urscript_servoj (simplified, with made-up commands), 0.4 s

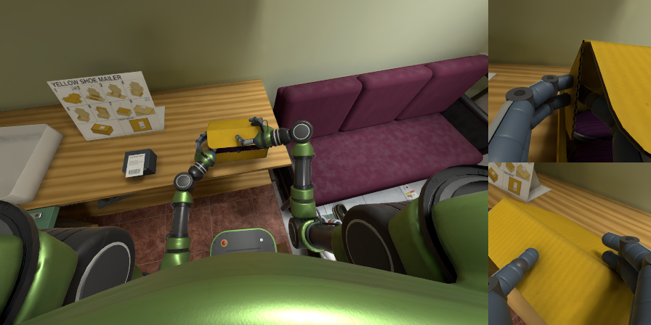R joints 1 2 124 67 -100 45, 559 -46 218, 69 58 -43, 69 -71 14, 73, tips 0 -45 145, 12 45 146, -12 45 147. L joints -3 -18 114 84 -40 9, 581 128 158, 100 -4 0, -4 -100 1, 0, tips 0 12 144, 12 -2 145, -12 -4 142. Torso joints 588. Base. Camera 122 -5 775, 45 -4 -89, -8 -100 0
right: servoj([0.0153, 0.0431, 2.1597, 1.1686, -1.7508, 0.7805])
right: rq_move(108)
right: set_thumb([0.000, -0.045, 0.145])
right: set_index([0.012, 0.045, 0.146])
right: set_middle([-0.012, 0.045, 0.147])
left: servoj([-0.0510, -0.3160, 1.9964, 1.4606, -0.6898, 0.1514])
left: rq_move(255)
left: set_thumb([0.000, 0.012, 0.144])
left: set_index([0.012, -0.002, 0.145])
left: set_middle([-0.012, -0.004, 0.142])
set_torso([0.588])
set_base([0.000, 0.000, 0.0000])

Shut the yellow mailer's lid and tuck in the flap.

right: servoj([0.0164, 0.0434, 2.1573, 1.1691, -1.7507, 0.7823])
right: set_index([0.012, 0.044, 0.147])
right: set_middle([-0.012, 0.043, 0.147])
left: servoj([-0.0509, -0.3149, 1.9974, 1.4543, -0.6906, 0.1554])
left: rq_move(242)
left: set_thumb([0.000, 0.017, 0.144])
left: set_index([0.012, -0.007, 0.145])
left: set_middle([-0.012, -0.009, 0.143])
set_base([0.000, 0.000, -0.0001])
